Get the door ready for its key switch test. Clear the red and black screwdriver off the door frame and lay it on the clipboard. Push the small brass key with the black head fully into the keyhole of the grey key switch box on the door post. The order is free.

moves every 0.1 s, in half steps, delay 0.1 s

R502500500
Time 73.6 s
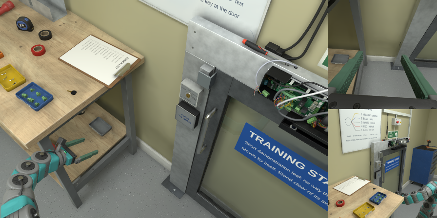C551 R426776419559549565574499433080e399720319

R502496500
R502484500e500484500
R500468500e500466500
R500456500e500456500
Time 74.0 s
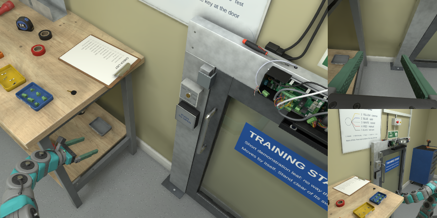C551 R426774419559549565574499433080e399719319

R502446502e504454499
R502452502e504456501
R502458500e500458500
R502460500e498458500
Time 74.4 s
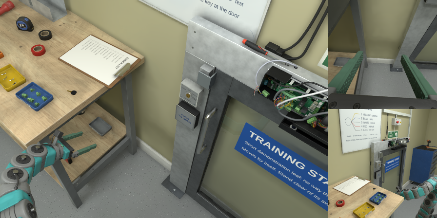C551 R426763419559549565574499433080e400709319

R502458500e498458500
R502458500e498458500
R502466500e496460501
R502480500e493470503
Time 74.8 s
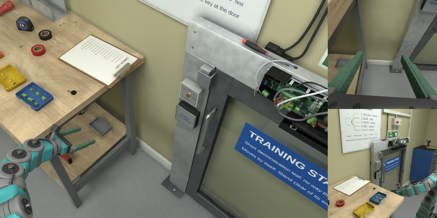C551 R426754419559549565574499433080e399700319

hold
hold
hold
hold
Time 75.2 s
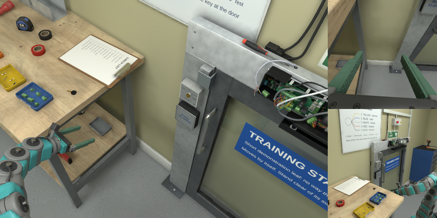C551 R426753419559549565574499433080e398696319

hold
hold
Re521496507
Re536494514
Re538496516
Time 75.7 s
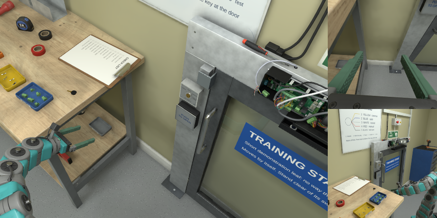C551 R426752419558549565575499433080e400696319

Re536498518
Re538500518
R502500500500500500460e537500520
R505492495504498503460e538502500
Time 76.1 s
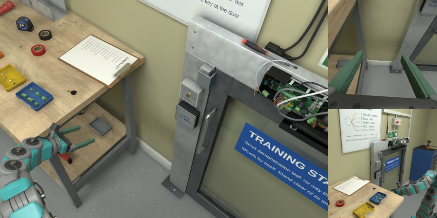C551 R426752419558549565575499433080e409695323

R511478483507494505460
R516462472515488508500
R521444467521484511460
R518434474525480510467
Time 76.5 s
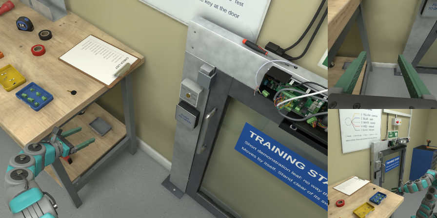C551 R428747415552546573579508439062e419697316

R509428491525476506500
R496424512526474502500
R487422530527472498500e500510460
R479424547525472494500
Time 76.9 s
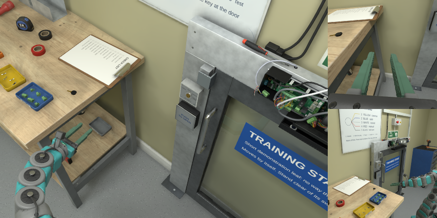C551 R429730414536532588587521456034e427700298

R471426556526470492500
R462432561524468491500e460492510
R459440560521466493500e476492525
R451452559517462496500e507494533
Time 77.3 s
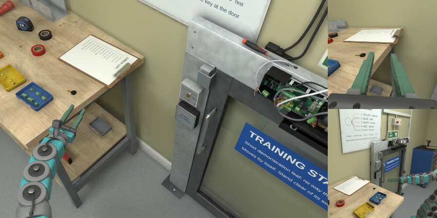C551 R422715426519514597595522479034e421699297

R445464554510460498500e552502544
R446472550508462499500e583510551
R442484548506460501500e576512556
R441492544502460500500
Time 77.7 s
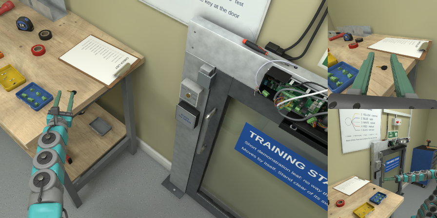C551 R410707437492507599598521506034e426698306

R439494541502460500500
R439494541502460500500e542502569
R443496542500460500500e526496571
R452498539500460498500e521494572
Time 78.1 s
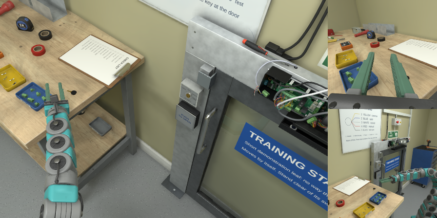C551 R396706445465507593592520534034e434697319

R462502535501462496500e521496574
R471504530499462494500e519496574
R480506527497462491500e519494578
R492512523498462490500e521494578
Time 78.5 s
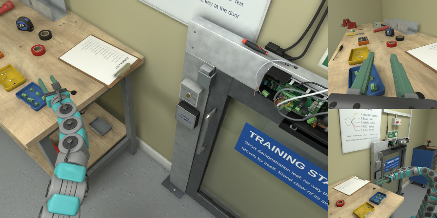C551 R388706452441511580580517557034e435695333

R505514521498464488500e523496578
R514518516494466485500e525498579
R525518512494468483500
R537522510495468479500
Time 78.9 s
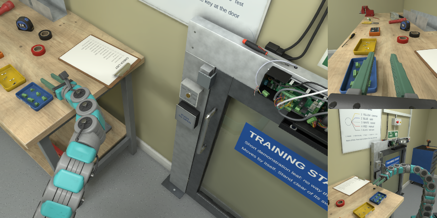C551 R389709456425521562565511575034e438693349

R546526505495470477500
R552528502493472477500
R557528500494472475500
R559526501496474475500
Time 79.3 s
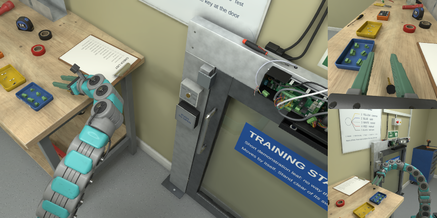C551 R399714456419538545550504587034e444693364

R557526500495476477500
R547522499495480481500
R533516499496486487500
R518510499499492494500
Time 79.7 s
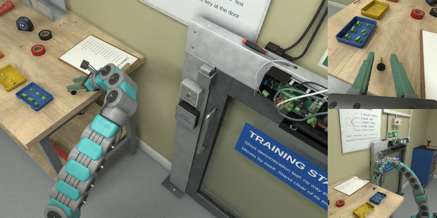C551 R410719456421553530536500593034e451697378

R506504499500496498500
hold
hold
R498502500498500500494
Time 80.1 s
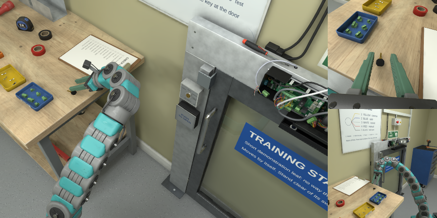C551 R412720456421554528533500594034e453699381

R490518500497502495500
R481534503497502491500
R484536502498502490500
R492532499496502489500
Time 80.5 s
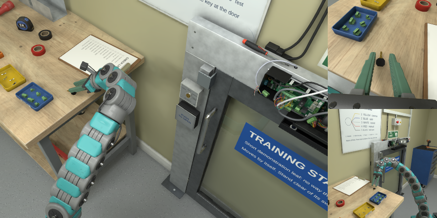C551 R409725457423558528534500594028e450698381

R499516496497502491500
hold
R500498498
hold
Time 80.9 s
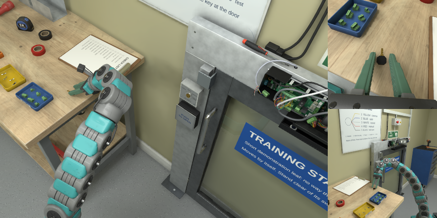C551 R409729457426562527535500594028e447697380

hold
hold
R498496498
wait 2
R501498496
hold
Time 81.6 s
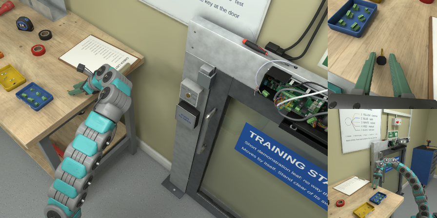C551 R409729457426562527535500594028e447696380

hold
hold
R500502498
R498504498
R498506498
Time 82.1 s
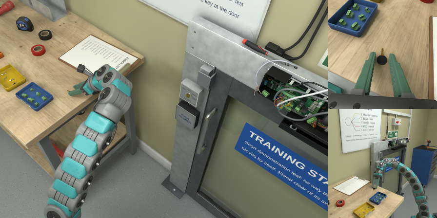C551 R409729457426562527535500594028e447696380

R500504498
R502504498
R500504498
R500504498
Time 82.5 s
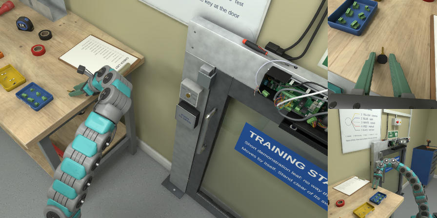C551 R409730457426562527535500594028e447696380

R500504500
hold
R500498498500500500500
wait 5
R498498500
R498498502500500500472
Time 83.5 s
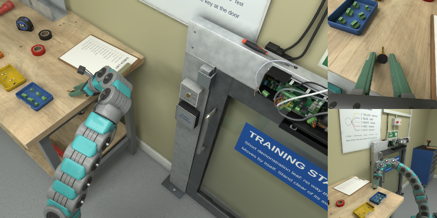C551 R409730457426561528535500594028e447696379

hold
hold
hold
hold
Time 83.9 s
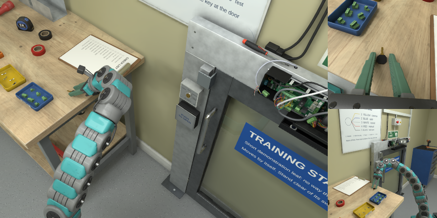C551 R409730457426562528535500594023e447697380

hold
hold
hold
R500476498502500502500
R503452496503502509500
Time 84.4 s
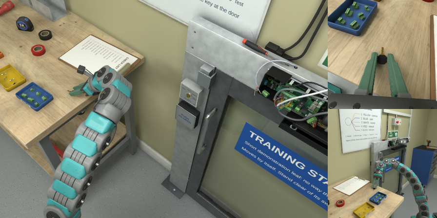C551 R409730457426561528535500594021e447697380

R513440494504506515500
R526440490503512521500
R541456486500520524500
R553472484500526526500
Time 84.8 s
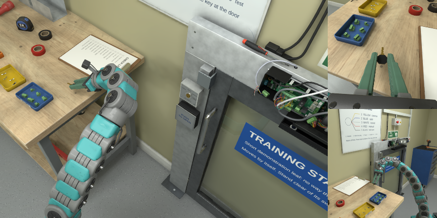C551 R413718456421552534541503591021e451696377

R557480484498526526500
R559484483496526526500
R559482485498528526500
R559484483498528526500
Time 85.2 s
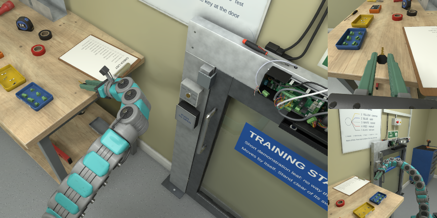C551 R425714453421536549557515581021e458697364

R559486483496526526500
R561486483496526526500
R559488483496524526500
R559494483494524527500
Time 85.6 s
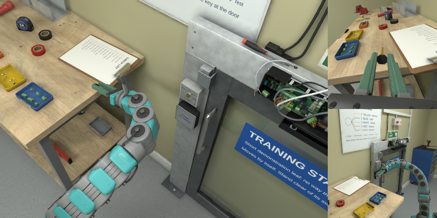C551 R439711449426521564567529568021e464699351

R559496483492524527500e522520449
R559496483494524527500e522522449
R555498482494522529500
R555500482492522529500
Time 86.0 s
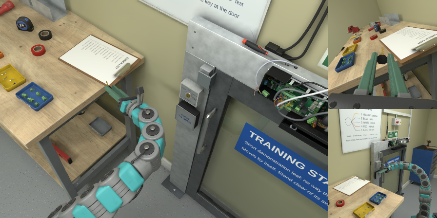C551 R452711446435509575569548554021e469704340

R559502483492522529500
R557504482492520529500
R559506483492520529500
R559504483494522529500
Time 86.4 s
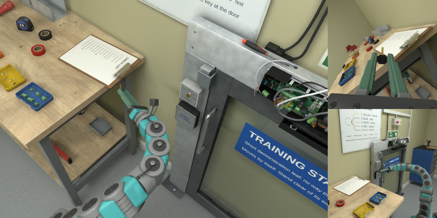C551 R465711442446500584564566540021e472707331

R559502483493522531500
R561504483491520531500
R562504481492520529500
R562502481492520529500
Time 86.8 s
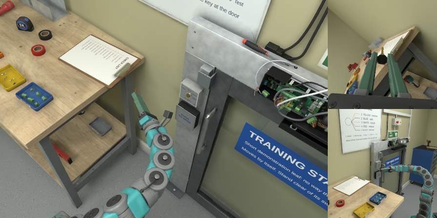C551 R478712438461494592551582527021e473711324

R564502481492522529500
R565502482492522529500
R566502480491520531500e497502477
R565504482491520531500
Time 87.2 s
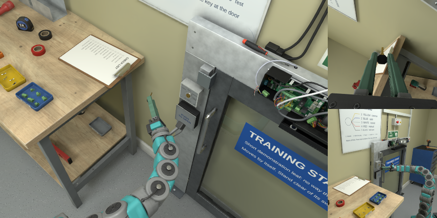C551 R493713434477493597535593515021e473711318

R567502482492522529500
R567502482492522529500
R566502480492522529500
R559502483492520527500
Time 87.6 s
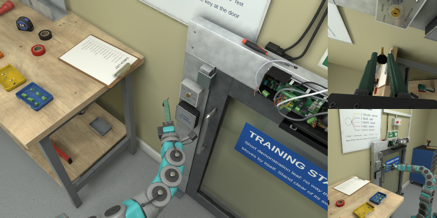C551 R508714430493496600514599505021e472710315

R546502487495514519500
R531500493496510514500
R515500496
hold
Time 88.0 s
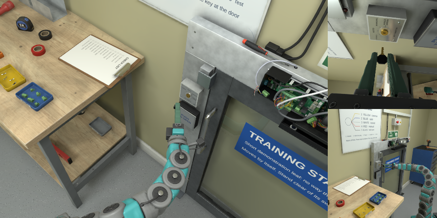C551 R517714427503500600500600500021e471707316

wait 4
R497500504
hold
hold
hold
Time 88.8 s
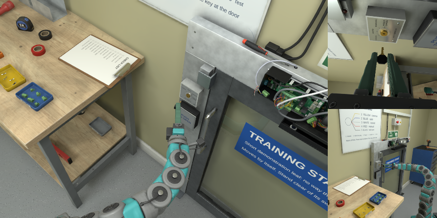C551 R517715427503500600500600500021e471707316

R501500504505504497500
R506502511509506491500
R510502516512508488500
R515502519514512486500
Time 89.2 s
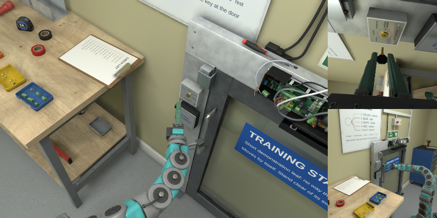C551 R519715429506495600505600505021e472710315

R513502520516510486500
R511504518512510488500
R510502516507506493500
R510500516
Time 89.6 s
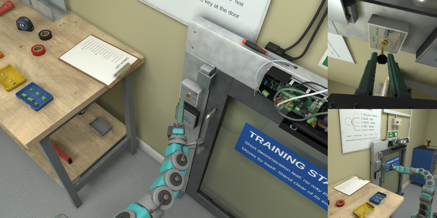C551 R522716433512484598515598514021e477720315

hold
R499498504
hold
hold
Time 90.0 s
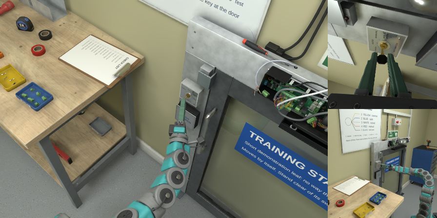C551 R523716434512484598515598515021e479721317

hold
R500498502
R502498502
R503500505
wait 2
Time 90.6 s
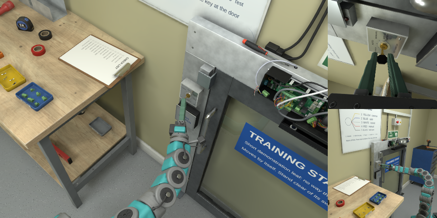C551 R524716435512484598515598515021e479721317

R500498502
R497498504
hold
hold
R497498504
